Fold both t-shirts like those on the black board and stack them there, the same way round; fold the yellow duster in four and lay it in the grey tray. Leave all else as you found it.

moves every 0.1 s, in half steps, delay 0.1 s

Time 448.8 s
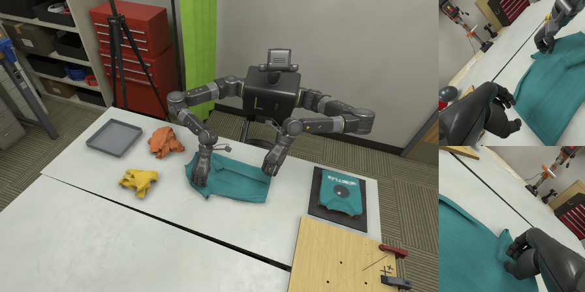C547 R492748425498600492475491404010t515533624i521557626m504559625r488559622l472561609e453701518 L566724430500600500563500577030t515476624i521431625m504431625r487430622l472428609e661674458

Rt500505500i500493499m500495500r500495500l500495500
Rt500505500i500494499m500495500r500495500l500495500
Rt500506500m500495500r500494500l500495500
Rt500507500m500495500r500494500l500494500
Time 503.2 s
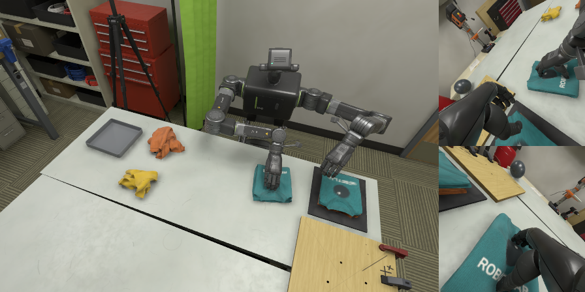C547 R577749432499600493484493402089t515495625i521599625m504599625r488600621l472599605e503699479 L625708420500600500576500565040t515481624i521426626m504426625r487425622l472423609e697694480

R522504501498526500500e551500490
R518498501498520500500t503501500
R508488502
R502478502
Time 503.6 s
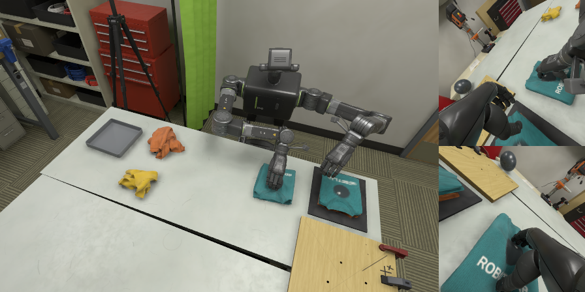C547 R581749432498600493470493405089t516496624i521599625m504599626r488600621l472599605e512698478 L625708420500600500576500565040t515481624i521426626m504426625r487425622l472423609e697694480

R500470502498502500500t501500500
R500466502t499499500
R500466502t497499500
R490468498502496500500t497499500
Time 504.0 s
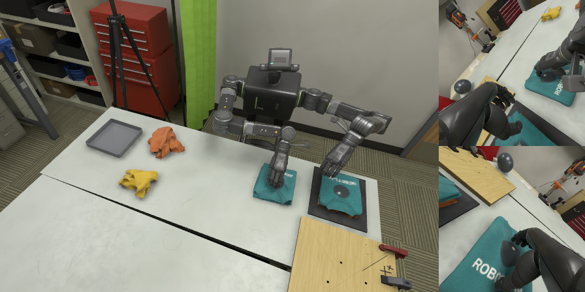C547 R581743432498600493469492405089t517495624i521599625m504599626r488600621l472599605e513696477 L625708420500600500576500565040t515481624i521426626m504426625r487425622l472423609e697694480

R477472489506488498500
R465474480508482496500
R463476478508480494500
R463476478508480494500
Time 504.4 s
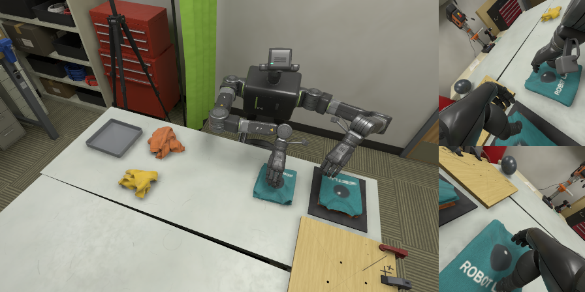C547 R577739429499600497477497403090t515494624i521599625m504599626r488600621l472599605e508694478 L625708420500600500576500565040t515481624i521426626m504426625r487425622l472423609e697694480

R463476480508480496500
R463476480508482496500e463490510
R463476480510482496500
R463476478510480494500
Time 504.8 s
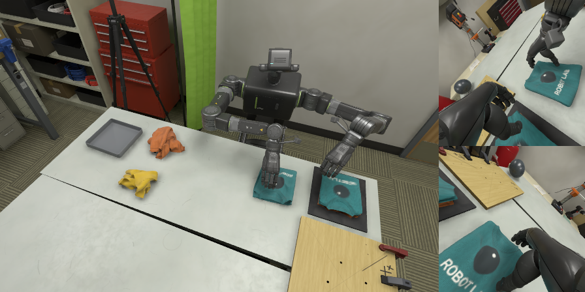C547 R570734425502600503489503401090t515495624i521599625m504599626r488600621l472599605e500693481 L625709420500600500576500565040t515481624i521426626m504426625r487425622l472423609e697694480

R463476478510480494500
R463476480508480494500
R465476480508480496500
R463476478508480496500
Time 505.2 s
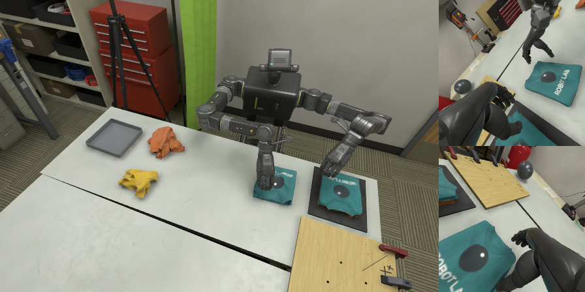C547 R563730421505599510503510401090t515495624i521599625m504599626r488600621l472599605e494692483 L625708420500600500576500565040t515481624i521426626m504426625r487425622l472423609e697694480

R463476478510480494500
R471482485508486496500
R484490493
R496496500500498500500
